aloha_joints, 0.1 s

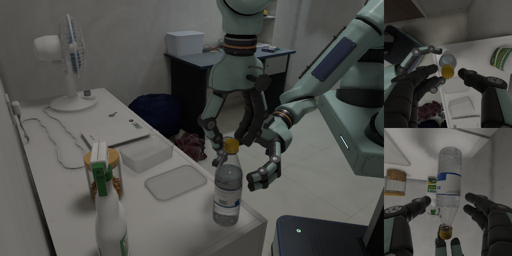R joints -81 75 -37 106 7 -55 -44, 504 409 132, 54 77 -34, -82 57 0, 77, tips 0 -51 177, 15 48 178, -15 48 178. L joints 23 15 9 101 -45 72 -161, 522 430 226, 1 0 -100, 76 65 1, 44, tips 0 34 177, 15 -32 178, -15 -32 178. Torso joints 517. Camera 511 961 510, 16 -88 -45, -98 -18 1
[0.397, 0.265, 0.163, 1.763, -0.788, 1.253, -2.816, 0.29, 0.000, 0.034, 0.177, 0.015, -0.032, 0.178, -0.015, -0.032, 0.178, -1.415, 1.317, -0.643, 1.849, 0.128, -0.958, -0.764, 0.50, 0.000, -0.051, 0.177, 0.015, 0.048, 0.178, -0.015, 0.048, 0.178, 0.517]

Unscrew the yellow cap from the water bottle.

[0.400, 0.269, 0.162, 1.774, -0.785, 1.233, -2.807, 0.23, 0.000, 0.030, 0.177, 0.015, -0.027, 0.178, -0.015, -0.027, 0.178, -1.400, 1.348, -0.641, 1.785, 0.118, -0.922, -0.765, 0.45, 0.000, -0.046, 0.177, 0.015, 0.043, 0.178, -0.015, 0.043, 0.178, 0.517]
